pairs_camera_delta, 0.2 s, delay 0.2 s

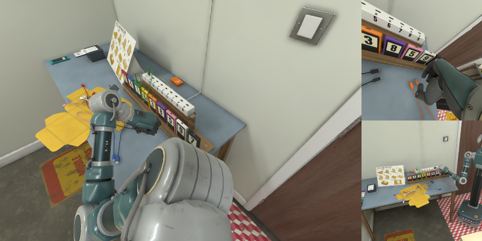R -130 44 669, -1 65 76, 96 -19 18, 8, tips 18 31 107, 18 63 108, 6 43 74, -10 40 66, -22 39 60. Base. Head -85 48. Camera 1471, 0 -67 -74

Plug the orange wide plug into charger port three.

position x=+29 y=+91 z=+5 rotation rx=+2.4 ry=+17.9 rz=+19.3 thumb thumb_x=+0 thumb_y=+0 thumb_z=+0 index index_x=-1 index_y=+0 index_z=+0 middle middle_x=+0 middle_y=+0 middle_z=+0 ring ring_x=+0 ring_y=+0 ring_z=+0 little little_x=+0 little_y=+1 little_z=+0 | base forward=+0 left=+0 turn_left=+0.0
